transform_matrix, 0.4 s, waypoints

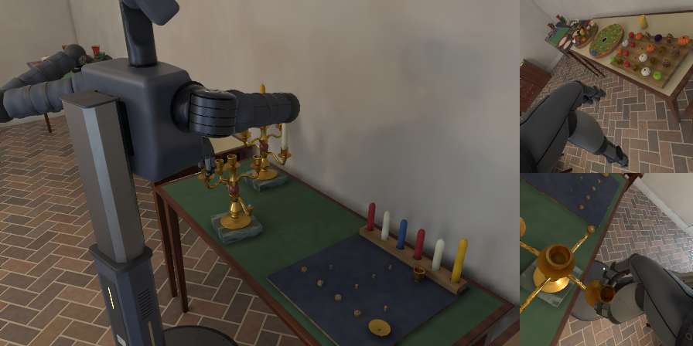R 260 43 271, 10 24 -97, -36 -90 -26, 26, tips 15 27 124, 24 67 125, 6 69 125, -10 40 64, -21 39 58. L 200 579 423, 0 0 -100, -62 -78 0, 96, tips 15 12 123, 21 -106 124, 4 -106 125, -13 -107 122, -28 -104 102. Camera -570 -929 889, 67 59 -45, 65 -76 -3
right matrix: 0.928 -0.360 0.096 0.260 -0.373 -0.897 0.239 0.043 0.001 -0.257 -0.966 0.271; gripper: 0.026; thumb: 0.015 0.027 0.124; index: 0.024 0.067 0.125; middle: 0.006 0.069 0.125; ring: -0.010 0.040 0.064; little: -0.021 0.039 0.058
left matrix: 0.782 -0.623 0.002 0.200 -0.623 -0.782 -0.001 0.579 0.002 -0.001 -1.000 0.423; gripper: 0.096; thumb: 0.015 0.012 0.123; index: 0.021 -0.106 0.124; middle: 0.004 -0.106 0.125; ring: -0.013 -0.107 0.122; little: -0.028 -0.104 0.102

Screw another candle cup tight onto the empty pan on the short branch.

right matrix: 0.251 -0.935 0.250 0.260 -0.968 -0.241 0.069 0.044 -0.004 -0.259 -0.966 0.271; gripper: 0.011; thumb: 0.017 0.041 0.120; index: 0.023 0.061 0.124; middle: 0.006 0.061 0.122; ring: -0.010 0.040 0.061; little: -0.021 0.040 0.055
